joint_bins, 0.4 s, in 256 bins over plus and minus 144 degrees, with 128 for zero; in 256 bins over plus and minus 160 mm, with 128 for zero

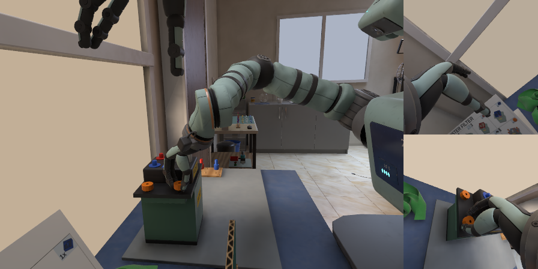R joints 124 29 -97 85 117 -107 150, 561 2 185, 0 0 -100, 82 -58 0, 17, tips 13 27 104, 19 56 104, 4 57 105. L joints 145 86 -94 108 -120 84 -149, 538 240 445, 34 0 -94, -94 0 -34, 81, tips 13 10 103, 18 -89 104, 3 -90 105. Torso joints 181. Base. Camera 426 501 413, 15 -96 -22, -99 -15 -4

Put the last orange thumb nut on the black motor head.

128 129 128 129 127 128 127 63 128 116 132 128 131 129 128 140 133 128 128 128 128 128 128 128 255 128 128 128 128 128 128 128 128 128 128 128 128 128
